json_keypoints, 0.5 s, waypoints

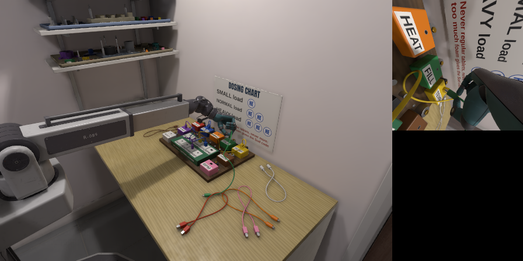R 860 -191 119, -22 -75 -62, 97 -21 -8, 0, tips 16 36 106, 20 55 103, 7 33 70, -8 29 64, -17 31 56. Base. Camera 71 -756 693, 60 63 -49, 71 -70 -3
{"arm": {"points": [885.7, -100.9, 193.6, 849.9, -188.9, 119.6, 869.4, -193.1, 118.0], "thumb": [16.3, 35.9, 106.0], "index": [19.9, 54.9, 102.9], "middle": [6.9, 32.5, 70.3], "ring": [-7.9, 28.5, 64.2], "little": [-16.8, 30.9, 56.3]}, "base": [0.0, 0.0, 0.000]}

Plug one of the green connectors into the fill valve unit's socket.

{"arm": {"points": [923.9, -61.8, 162.5, 890.1, -163.5, 107.7, 909.6, -166.2, 104.3], "thumb": [19.3, 54.4, 92.3], "index": [22.4, 40.0, 91.7], "middle": [6.9, 31.6, 70.1], "ring": [-8.7, 29.1, 63.4], "little": [-16.2, 31.0, 57.1]}}
